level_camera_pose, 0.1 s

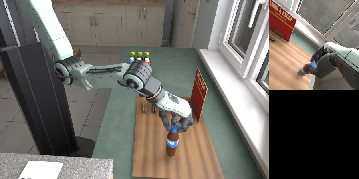R 149 504 512, 6 100 -1, 100 -6 -6, 17, tips 20 38 148, 31 74 149, 8 73 150, -14 50 68. Base. Camera 1467, 1 55 83, 100 -1 0
R537626378506600499600494494017t500500500i500500500m500500500r500500500 B500500500

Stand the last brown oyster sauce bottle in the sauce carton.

R536624391505600500600495500002t503528490i498486495m499486494r500501499
